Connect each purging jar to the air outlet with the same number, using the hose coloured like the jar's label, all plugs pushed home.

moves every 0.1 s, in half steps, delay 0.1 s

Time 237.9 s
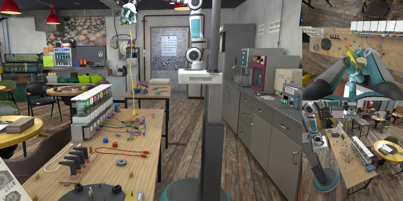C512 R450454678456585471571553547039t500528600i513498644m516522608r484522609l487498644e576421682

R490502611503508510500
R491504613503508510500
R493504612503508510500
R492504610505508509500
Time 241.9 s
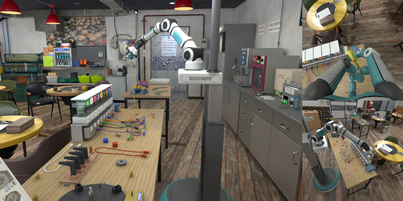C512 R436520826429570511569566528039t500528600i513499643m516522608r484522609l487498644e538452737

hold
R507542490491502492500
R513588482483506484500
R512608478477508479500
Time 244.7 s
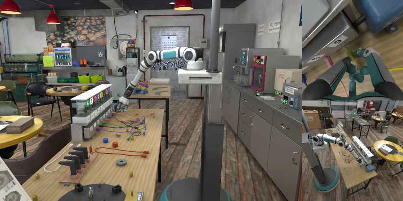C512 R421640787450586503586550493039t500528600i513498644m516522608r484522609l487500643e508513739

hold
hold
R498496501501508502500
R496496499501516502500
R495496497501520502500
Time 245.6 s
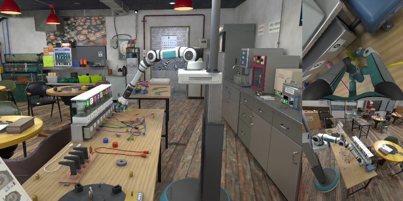C512 R419639788449585511583552481039t500528600i513497644m516522608r484522609l487501643e506512737

R494498500
R494498500
R493496498
R493496498
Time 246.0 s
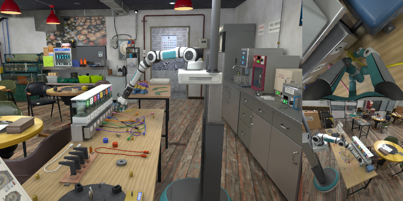C512 R418639788450586511583552481039t500528600i514499644m516522608r484522609l488503642e506514737

R491498498
R491496498
R491494498
R492496500
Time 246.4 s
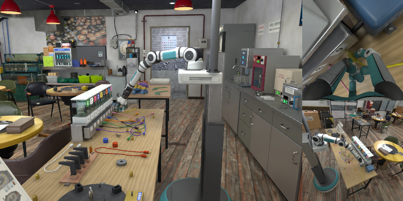C512 R417639788450586511584552481039t500528600i514501644m516522608r484522609l488505642e506514736

hold
hold
hold
hold
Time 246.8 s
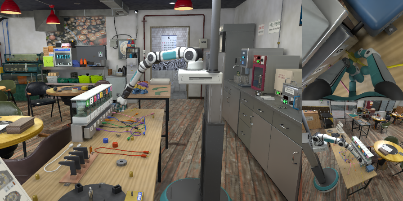C512 R416639788450586511584551481039t500528600i514501644m516522608r484522609l489507641e506515736

hold
R503496497
R512496497
R517496495
R520496496
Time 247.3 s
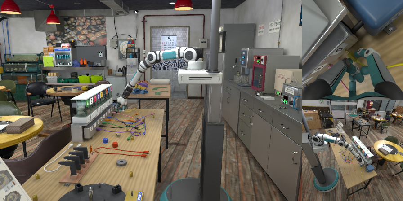C512 R418639788449586511583552481039t500528600i514497644m516522608r484522609l488504642e506513737

R522496498
R520496496
R512496497
hold
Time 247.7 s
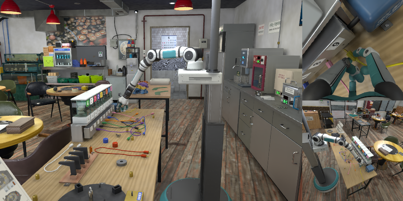C512 R421639788449585511583552481039t500528600i513496644m516522608r484522609l488503643e507510738

hold
hold
hold
R527472499500490500500
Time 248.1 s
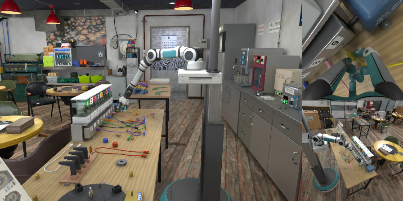C512 R421639788449586511583552481039t500528600i513496644m516522608r484522609l488503643e507510738

R551442498501478498500
R554414499501468498500
R544404494499464498500
R531396493499462498500
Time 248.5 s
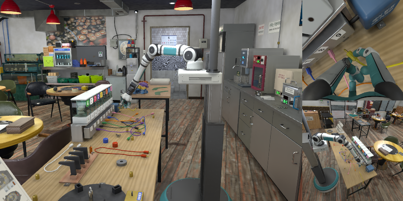C512 R429629787449586504586551494039t500528600i513496644m516522608r484522609l488503643e511497741

R518392491499462498500
R512390490499462498500
R507390490499460496500
R505390490499460496500
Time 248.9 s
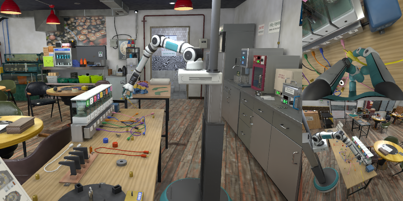C512 R434603785451587488584550521039t500528600i513496644m516522608r484522609l488503643e518477740

R504390491499462498500
R501390489501462498500
R501390489501462498500
R501390487499462498500
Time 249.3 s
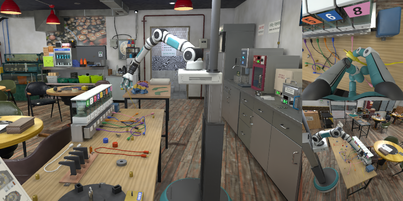C512 R434583783457587477577548542039t500528600i513496644m516522608r484522609l488503643e520469738

R499392490499462498500
R499394488502462499500
R498396486502464501500
R499404484506470507500
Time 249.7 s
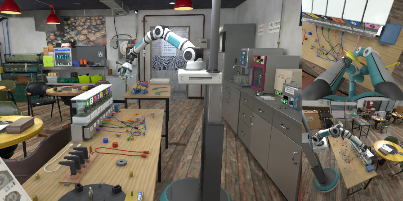C512 R434557780467588466560547565039t500528600i513496644m516522608r484522609l488503643e522463735

R499414482510478512500
R500426479508488512500
R500436479505496509500
R500444477504500507500
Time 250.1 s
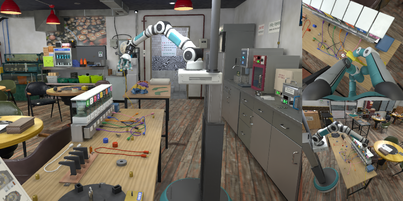C512 R433541777466588466547547575039t500528600i513496644m516522608r484522609l488503643e526456731

R499448475504500505500
R499450473501500504500
R500452471501500504500
R501456466
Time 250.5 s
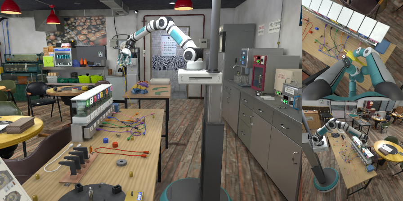C512 R433528772462587468545547576039t500528600i513496644m516522608r484522609l488503643e530447724

R500458463501500502500
R499464459498500501500
R497466453498500499500
R495466433496500495500
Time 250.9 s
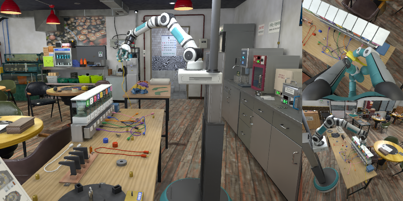C512 R432521765461587469544548576039t500528600i513496644m516522608r484522609l488503643e532443720

R492464415493500490500
R492474415491498484500
R495488431490498480500
R497496461494500485500
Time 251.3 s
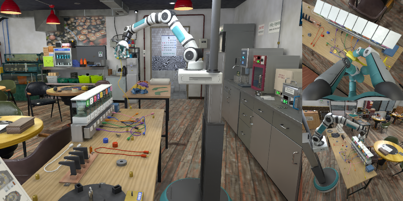C512 R430514748468588465548547574039t500528600i513496644m516522608r484522609l488503643e532439713

hold
R504498499
hold
R504498499
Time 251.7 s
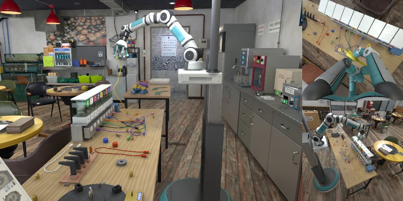C512 R430514743474589462551546573039t500528600i513496644m516522608r484522609l488503643e531440712

hold
hold
R502500501
hold
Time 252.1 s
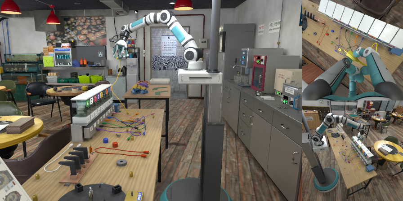C512 R430514743474589462551546573039t500528600i513496644m516522608r484522609l488503643e531440712

hold
hold
hold
hold
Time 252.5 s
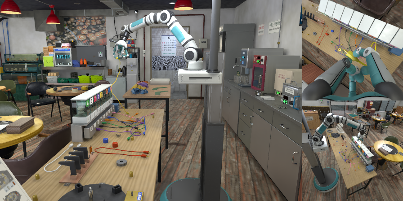C512 R430514743474589462551546573039t500528600i513496644m516522608r484522609l488503643e531440712

hold
hold
hold
hold
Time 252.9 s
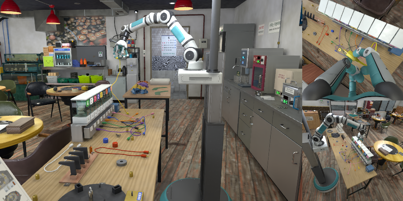C512 R430514743473589462551546573039t500528600i513496644m516522608r484522609l488503643e531440712

hold
R537502500500506500500
R571508502500512500500
R595508506502516499500
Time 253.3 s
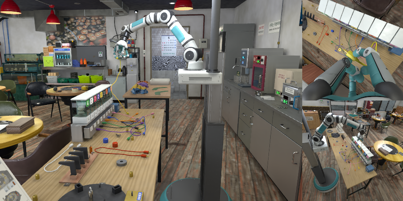C512 R432515743473589462552546572039t500528600i513496644m516522608r484522609l488503643e533438711

R605512509502520499500
R608516513502522499500
R605518518501522498500
R603518525501522498500
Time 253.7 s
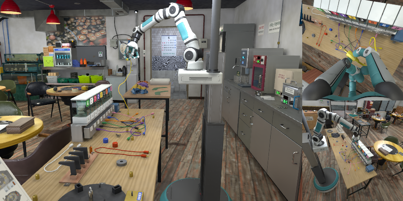C512 R454518745467589468562546564039t500528600i513496644m516522608r484522609l488503643e549428705

R601520531501522498500
R597520541501522498500
R590522551501522498500
R577526565501522496500
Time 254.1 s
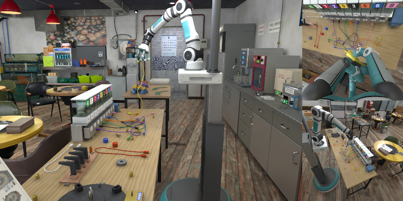C512 R478523754463589475574545551039t500528600i513496644m516522608r484522609l488503643e562424700

R562528580501522496500
R546532589501522498500
R533536593501522498500
R520546590501522498500
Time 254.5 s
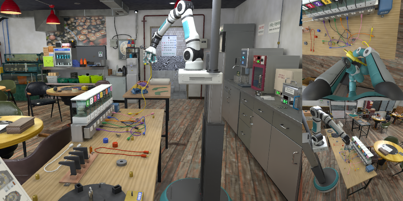C512 R491530772461590482582543537039t500528600i513496644m516522608r484522609l488503643e561426708

R510556585501522498500
R497566576503524497500
R484576567503524497500
R472582556501522498500
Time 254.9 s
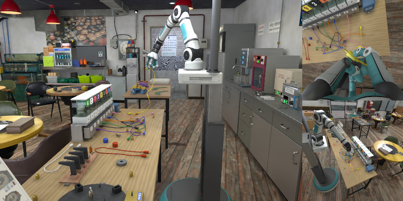C512 R492541789460591488587542525039t500528600i513496644m516522608r484522609l488503643e557431719

R465586545502522499500
R458588535504524499500
R454588530501524498500
R451588526501522498500
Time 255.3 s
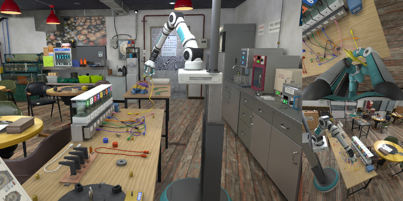C512 R483563801460592496591540507039t500528600i513496644m516522608r484522609l488503643e546445735

R450588523502522499500
R449588519502524499500
R449588517502524499500
R446588515502524499500
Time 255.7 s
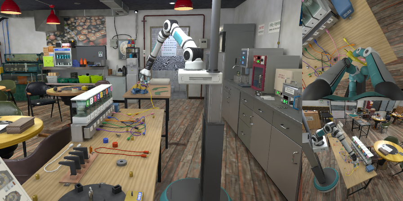C512 R474581807461592501592539493039t500528600i513496644m516522608r484522609l488503643e539455741

R446588514502522499500
R445588512502514499500
R446588509502506499500
R446588509
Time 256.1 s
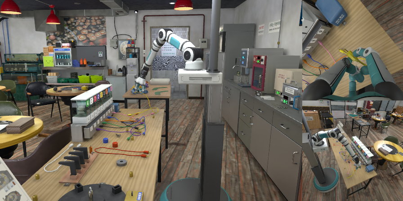C512 R461604811463593507590537480039t500528600i513496644m516522608r484522609l488503643e527477748

R446588509
R450590508
R452592508
R456592506
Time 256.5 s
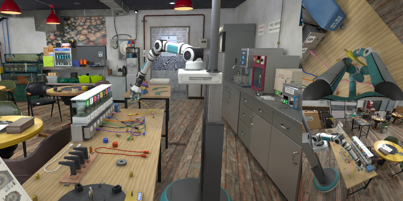C512 R451621814464593508591537479039t500528600i513496644m516522608r484522609l488503643e521494750

R464590504
R476580503
R485566500
R491536498
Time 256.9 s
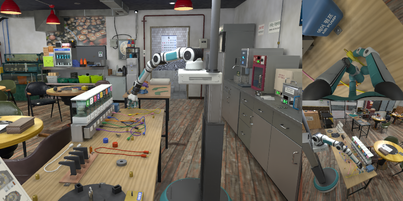C512 R443643816464593508591537479039t500528600i513496644m516522608r484522609l488503643e519526748

R497510497
hold
hold
hold
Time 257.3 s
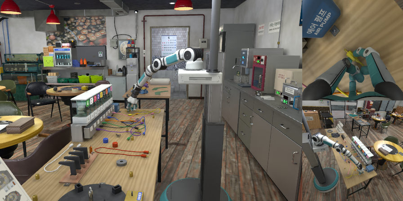C512 R442647816463593508590538480039t500528600i513496644m516522608r484522609l488503643e520529748

hold
R501496498
R501494498
hold
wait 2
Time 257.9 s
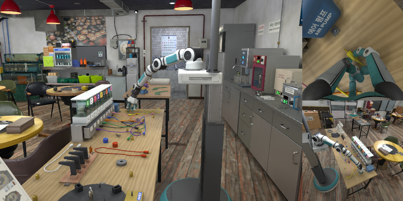C512 R442646816463593508590538480039t500528600i513496644m516522608r484522609l488503643e519528748

R501504496500500508500
R501508498504502513500
R504504499503502510500
R504498499501500504500
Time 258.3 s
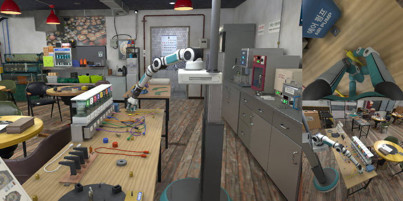C512 R442648815458590510588543479039t500528600i513496644m516522608r484522609l488503643e520527748

hold
hold
Ri502499498l496497499
Ri509497500l491497500
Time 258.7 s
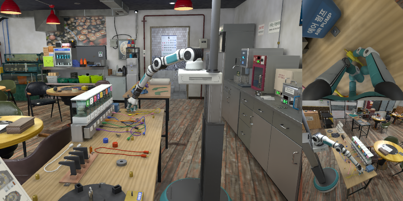C512 R442648816457590510588544480039t500528600i514496644m516522608r484522609l488502643e520527749

Rl491498500
Ri509497499l491498499
Ri503499501l494496501
Ri499500502l499495503
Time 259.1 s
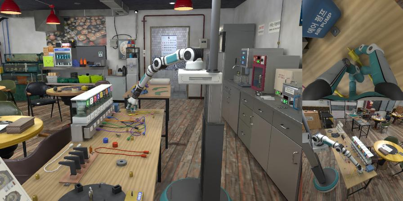C512 R442648816457590510588544480039t500528600i523493643m516522608r484522609l477499642e520527749

Ri496501502l504496503
Ri497500502l505498502
Ri498500501l503499502
hold
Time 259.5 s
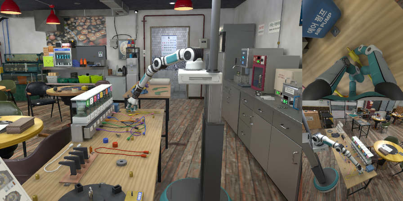C512 R442648816457590510588544480039t500528600i520494646m516522608r484522609l480495645e520527749

hold
hold
hold
R501464498
R501430496
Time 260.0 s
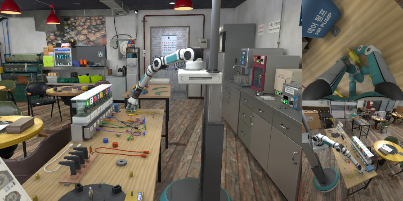C512 R442645815457590510588544480039t500528600i520494646m516522608r484522609l480494647e520524749

R503406495501496502500
R505404490501490502500
R509406487501480502500
R511416480501470502500
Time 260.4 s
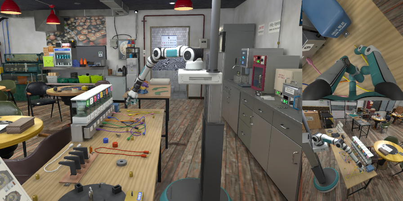C512 R443628814456589508588545485039t500528600i520494646m516522608r484522609l480494647e519507750

R517430466499468504500
R524444447499468504500
R531462433499466504500
R533480426499464504500
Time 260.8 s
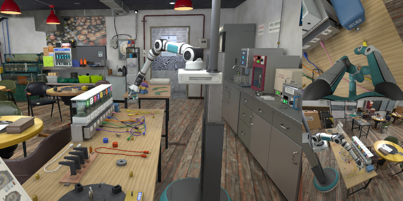C512 R447613803452588496587548509039t500528600i520494646m516522608r484522609l480494647e523486749

R531498427499466502500
R529514435499470502500
R522538454497470503500
R513560471497472503500
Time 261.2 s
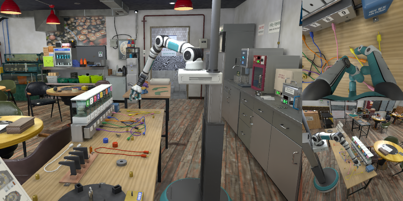C512 R453617790453586483581550529039t500528600i520494646m516522608r484522609l480494647e524484749

R506578486499478502500
R506584492501486502500
R505576494
R503560495
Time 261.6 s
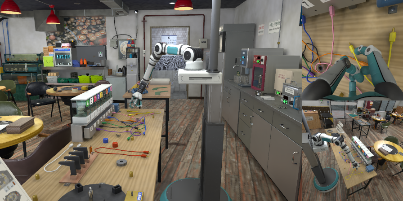C512 R454633787454586477577551538039t500528600i520494646m516522608r484522609l480494647e522497751

R501534498500500500500
hold
R502498499
hold
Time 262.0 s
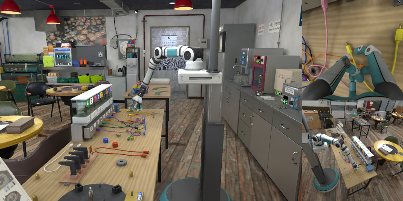C512 R454639787454586477577551538039t500528600i520494646m516522608r484522609l480494647e522505752

R500500494
R487512477505506494500
R477526463507512488500
R481530470t500500499
R494526487
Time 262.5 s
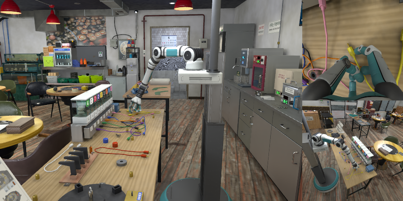C512 R451642783457588481581547536039t500528600i520494646m516522608r484522609l480494647e518505749

R502518499
R502512501t500500499
R502506499
hold
